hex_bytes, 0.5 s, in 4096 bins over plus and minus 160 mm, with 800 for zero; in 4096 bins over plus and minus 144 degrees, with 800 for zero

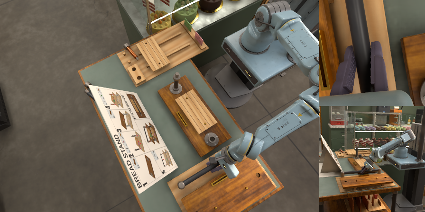R 177 806 3, -59 74 -33, -49 0 87, 20. Base. Camera 853, -5 95 32, 100 5 0

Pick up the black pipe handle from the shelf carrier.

8C37FE735802804802FFF800800800
